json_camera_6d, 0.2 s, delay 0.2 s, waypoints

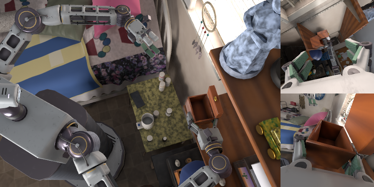R 259 94 965, -15 -74 65, 99 -17 4, 85. L 62 -195 968, 63 72 -30, -13 -28 -95, 106. Camera 1013, -3 -36 -93
{"right": {"position": [0.259, 0.094, 0.965], "rotation": [-0.081, -0.647, -0.758, 0.985, -0.166, 0.036], "gripper": 0.085}, "left": {"position": [0.062, -0.195, 0.968], "rotation": [0.763, -0.641, 0.080, -0.134, -0.278, -0.951], "gripper": 0.106}}

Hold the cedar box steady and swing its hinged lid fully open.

{"right": {"position": [0.335, 0.086, 0.987], "rotation": [-0.033, -0.651, -0.758, 0.999, -0.038, -0.012], "gripper": 0.060}, "left": {"position": [0.063, -0.195, 0.968], "rotation": [0.764, -0.641, 0.076, -0.139, -0.278, -0.951], "gripper": 0.106}}
